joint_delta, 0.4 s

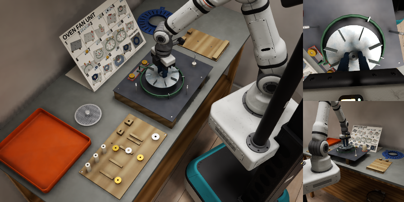R joints -39 22 120 0 38 125, 400 280 129, 0 0 -100, -100 -7 0, 24. Torso joints 493. Base. Camera -401 826 1170, 52 -32 -79, -52 -85 0

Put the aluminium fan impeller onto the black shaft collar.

R500510503500486500489 B500500500
